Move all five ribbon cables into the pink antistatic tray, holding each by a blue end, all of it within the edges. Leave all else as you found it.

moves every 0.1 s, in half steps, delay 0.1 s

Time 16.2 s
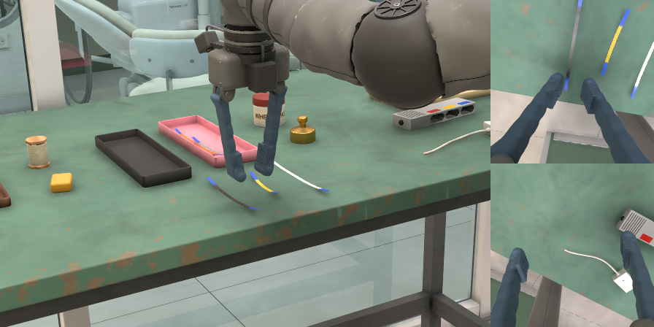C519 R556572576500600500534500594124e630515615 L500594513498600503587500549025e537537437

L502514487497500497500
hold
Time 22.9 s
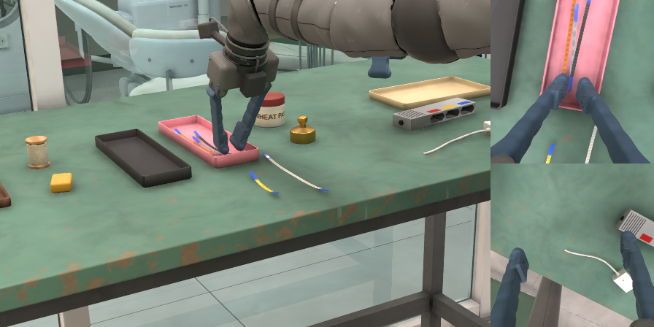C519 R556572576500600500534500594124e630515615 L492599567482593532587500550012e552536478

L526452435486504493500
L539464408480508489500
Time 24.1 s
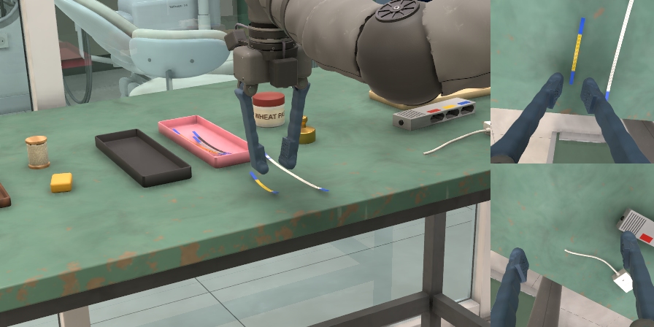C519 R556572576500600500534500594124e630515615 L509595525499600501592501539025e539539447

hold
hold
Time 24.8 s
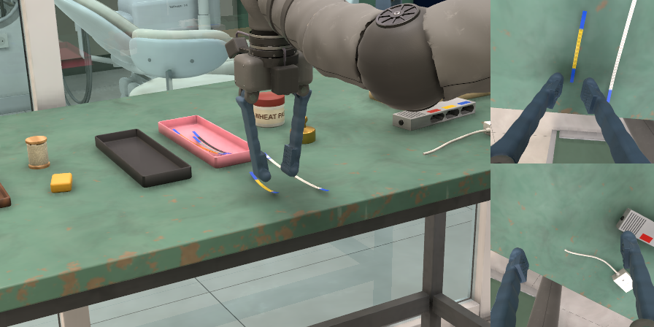C519 R556572576500600500534500594124e630515615 L509597524500600500592500539025e539540447

L500542500500500500488
L500536500
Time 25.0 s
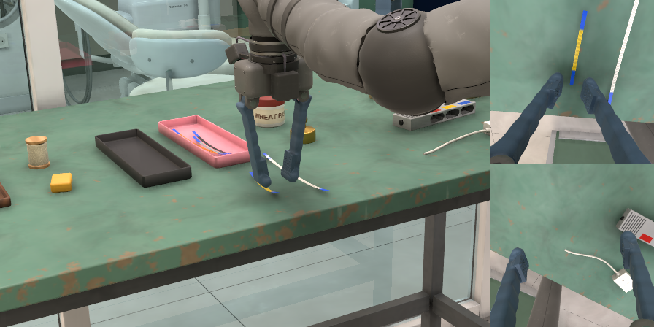C519 R556572576500600500534500594124e630515615 L509600524500600500592500539025e540542447

L500524500
hold
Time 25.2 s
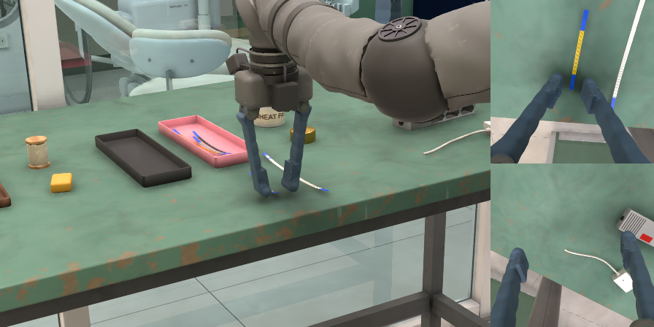C519 R556572576500600500534500594124e630515615 L509603524500600500592500539025e540544447

hold
hold
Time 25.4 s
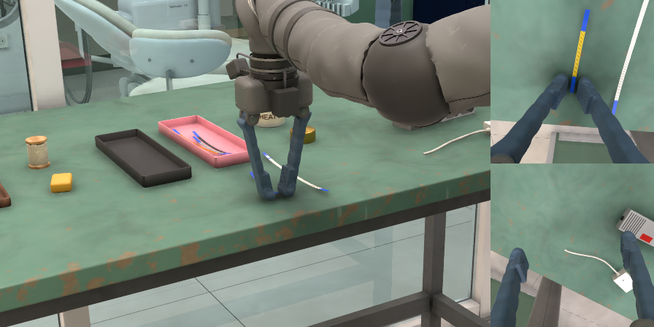C519 R556572576500600500534500594124e630515615 L509605524500600500592500539013e541544447

L500502500500500500493
hold
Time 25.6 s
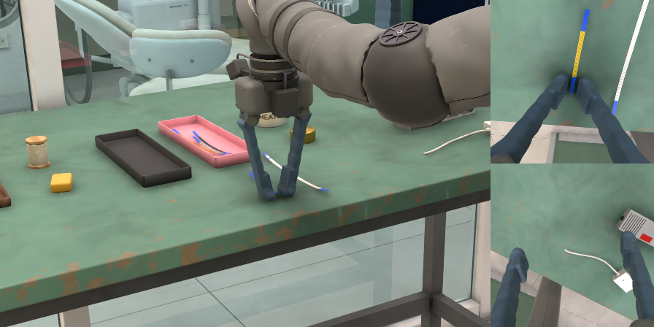C519 R556572576500600500534500594124e630515615 L509605524500600500592500539013e541544447

hold
hold
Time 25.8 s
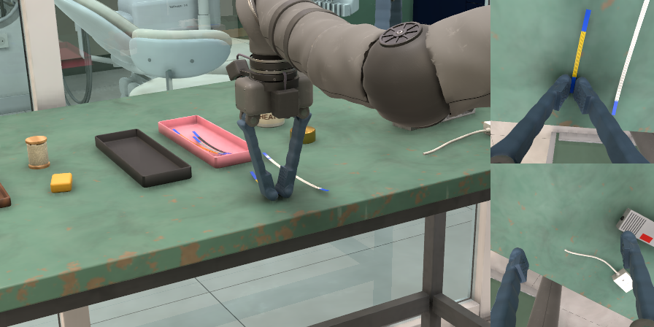C519 R556572576500600500534500594124e630515615 L509605524500600500592500539005e541545447

L500488500
L500472503
L497448508
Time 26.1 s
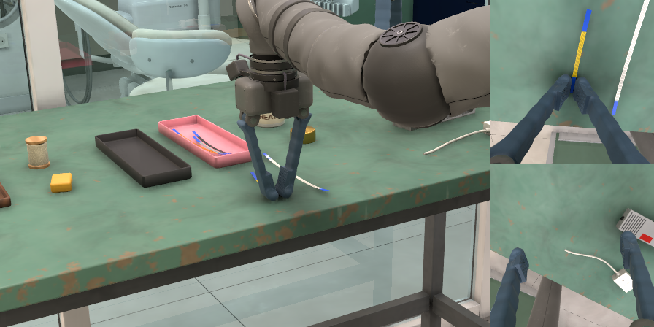C519 R556572576500600500534500594124e630515615 L509605524500600500592500539004e541544447

L491434521
L479434552508498503500
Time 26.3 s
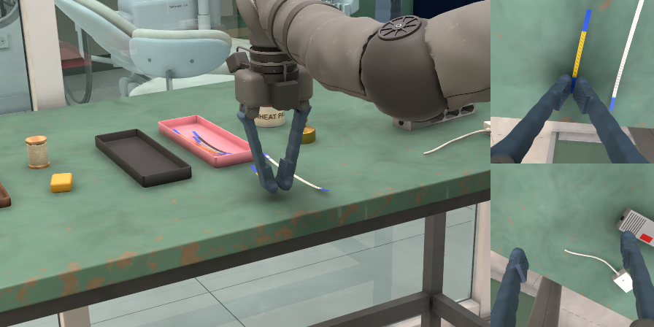C519 R556572576500600500534500594124e630515615 L509601525500600500592500539004e540542447

L470446584517498507500
L459466608526496512500
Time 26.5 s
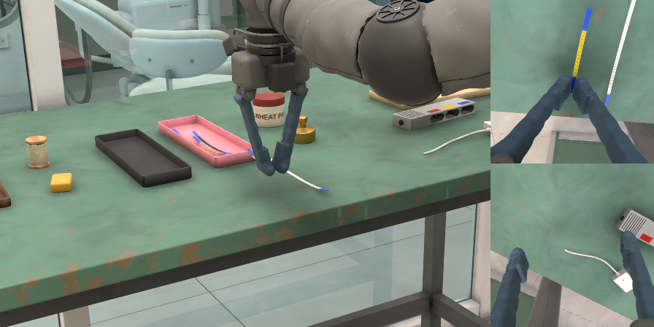C519 R556572576500600500534500594124e630515615 L508595528499600502592500540004e540539450

L455484619532496515500
L452498624536494517500
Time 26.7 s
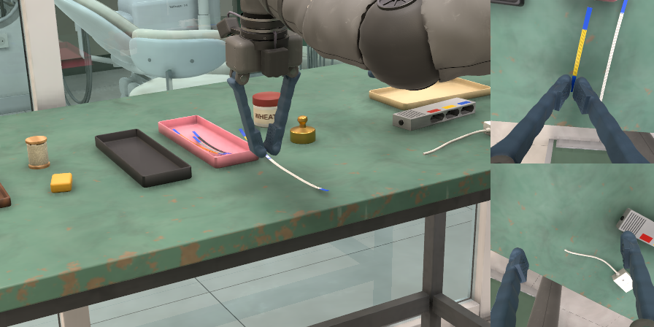C519 R556572576500600500534500594124e630515615 L504592536497600508591499540004e541537456

L453506623537496518500
L457514615531496518500
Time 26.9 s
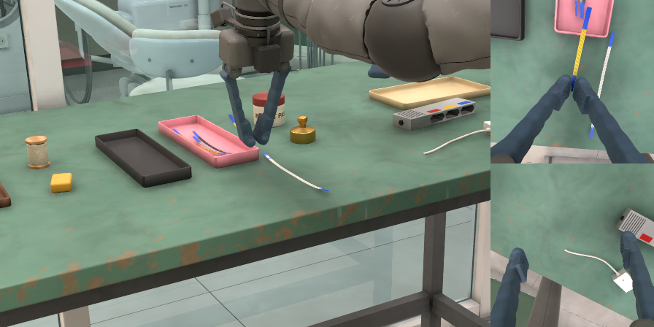C519 R556572576500600500534500594124e630515615 L501591547493598517591499542004e543537462

L461518598526496515500
L469518574518498511500
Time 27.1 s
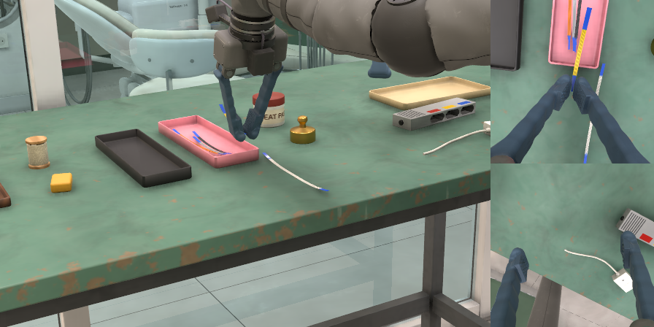C519 R556572576500600500534500594124e630515615 L497592557489596526590499543004e546537468

L478516551
L488512529
